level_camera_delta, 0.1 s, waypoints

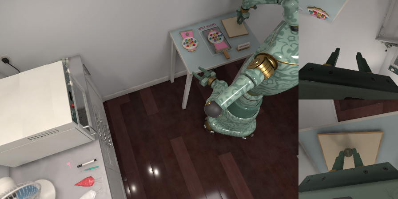R 663 1376 1340, -1 100 0, 38 1 -93, 27. L 239 1256 791, -63 19 76, -77 0 -64, 52. Base. Camera 1428, -7 91 42, 100 8 0

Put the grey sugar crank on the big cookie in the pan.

R440500430499501500497 L500501500501500501500 B500500500
